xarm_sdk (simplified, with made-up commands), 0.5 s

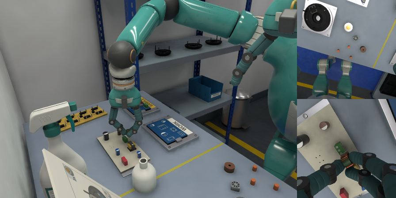R 479 -442 59, 1 -1 -100, -73 68 -1, 2, tips 0 -11 145, 12 11 147, -12 5 145. L 431 -84 282, 0 0 -100, 0 -100 0, 126, tips 0 75 145, 12 -74 147, -12 -74 147. Camera 828 -15 435, -65 -62 -44, -68 73 -3
right.set_servo_cartesian([479.1, -442.3, 58.8, -179.3, 0.0, -133.0])
right.set_gripper_position(11)
right.move_thumb(0.0, -10.6, 145.1)
right.move_index(11.5, 11.3, 147.1)
right.move_middle(-11.5, 5.0, 145.2)
left.set_servo_cartesian([431.2, -84.5, 281.7, 180.0, 0.0, 0.0])
left.set_gripper_position(850)
left.move_thumb(0.0, 75.1, 145.4)
left.move_index(11.5, -74.0, 146.6)
left.move_middle(-11.5, -74.0, 146.6)

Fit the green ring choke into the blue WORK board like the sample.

right.set_servo_cartesian([381.7, -391.6, 58.9, -179.7, -0.4, -134.0])
right.set_gripper_position(0)
right.move_thumb(0.0, -7.2, 143.7)
right.move_index(11.5, 5.4, 145.1)
right.move_middle(-11.5, 5.4, 145.8)
